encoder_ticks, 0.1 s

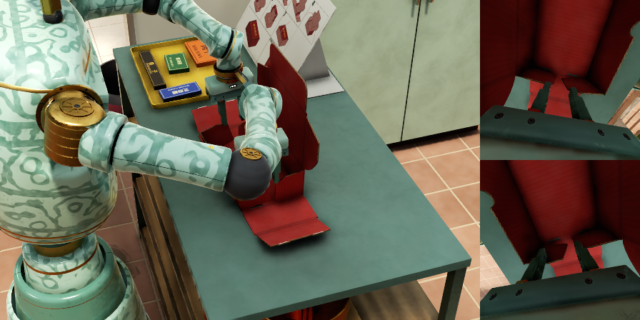R joints 86 31 -94 102 106 -98 12, 468 -113 77, 1 0 -100, 100 0 1, 54. L joints 82 33 -86 105 105 -106 19, 469 118 94, 5 -1 -100, -100 -6 -5, 36. Torso joints 297. Base. Camera 41 -1409 1228, 22 75 -63, 96 -29 -2
3027,2396,980,3204,3258,930,2188,54,2979,2418,1070,3242,3247,845,2263,36,297,0,0,2048

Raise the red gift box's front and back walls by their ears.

3026,2396,980,3200,3260,931,2185,54,2966,2403,1074,3203,3218,858,2232,36,297,0,0,2048
